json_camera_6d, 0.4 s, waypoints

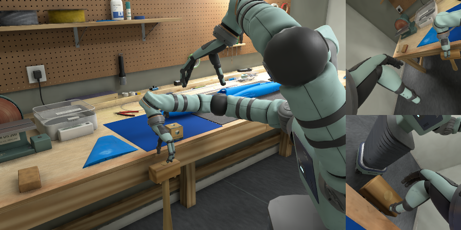R -31 150 1099, -11 95 30, 60 30 -74, 60, tips 12 3 104, 18 75 105, 3 75 105. L 81 -86 778, 4 95 32, 99 1 -14, 81, tips 13 10 103, 18 -89 104, 3 -90 105. Camera 1422, -4 -95 -32
{"right": {"position": [-0.031, 0.150, 1.099], "rotation": [0.794, -0.102, 0.600, 0.599, 0.303, -0.741], "gripper": 0.060, "thumb": [0.012, 0.003, 0.104], "index": [0.018, 0.075, 0.105], "middle": [0.003, 0.075, 0.105]}, "left": {"position": [0.081, -0.086, 0.778], "rotation": [0.135, -0.323, 0.937, 0.990, 0.006, -0.141], "gripper": 0.081, "thumb": [0.013, 0.010, 0.103], "index": [0.018, -0.089, 0.104], "middle": [0.003, -0.090, 0.105]}}

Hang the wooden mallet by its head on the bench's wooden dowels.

{"right": {"position": [-0.033, 0.109, 1.053], "rotation": [0.778, -0.002, 0.628, 0.600, 0.299, -0.742], "gripper": 0.060, "thumb": [0.012, 0.003, 0.104], "index": [0.018, 0.075, 0.105], "middle": [0.003, 0.076, 0.105]}, "left": {"position": [0.081, -0.086, 0.778], "rotation": [0.135, -0.323, 0.937, 0.990, 0.008, -0.140], "gripper": 0.081, "thumb": [0.013, 0.010, 0.103], "index": [0.018, -0.089, 0.104], "middle": [0.003, -0.090, 0.105]}}
